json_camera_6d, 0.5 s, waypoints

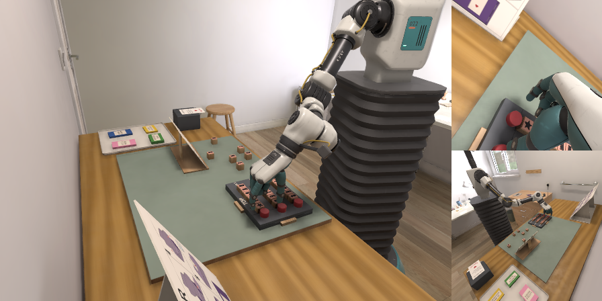R 107 135 774, -2 90 43, -91 17 -39, 46, tips 15 5 126, 15 88 125, 6 44 75, -10 40 66, -21 39 59. Base. Camera 534, 2 -90 -44
{"arm": {"position": [0.107, 0.135, 0.774], "rotation": [0.424, 0.400, -0.813, -0.906, 0.169, -0.389], "gripper": 0.046, "thumb": [0.015, 0.005, 0.126], "index": [0.015, 0.088, 0.125], "middle": [0.006, 0.044, 0.075], "ring": [-0.010, 0.040, 0.066], "little": [-0.021, 0.039, 0.059]}, "base": [0.000, 0.000, 0.000]}

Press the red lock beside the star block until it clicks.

{"arm": {"position": [0.136, 0.127, 0.785], "rotation": [0.424, 0.400, -0.812, -0.906, 0.170, -0.389], "gripper": 0.025, "thumb": [0.015, 0.019, 0.124], "index": [0.015, 0.071, 0.125], "middle": [0.006, 0.044, 0.075], "ring": [-0.010, 0.040, 0.067], "little": [-0.021, 0.039, 0.059]}, "base": [0.000, 0.000, 0.000]}
